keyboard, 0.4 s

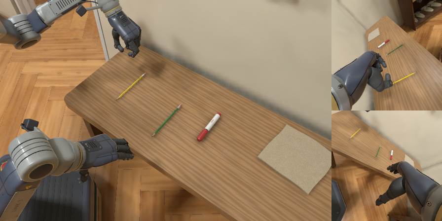R -168 651 326, 0 100 0, 73 0 68, 96, tips 15 -12 123, 21 106 124, 4 106 125, -13 107 122, -28 104 102. L -145 662 741, -5 100 -7, -80 0 60, 11, tips 17 -29 106, 17 -65 107, 6 -43 74, -10 -40 66, -22 -39 60. Camera 831, -1 80 60, 100 2 0

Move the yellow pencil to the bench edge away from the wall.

R> f39 L> f39
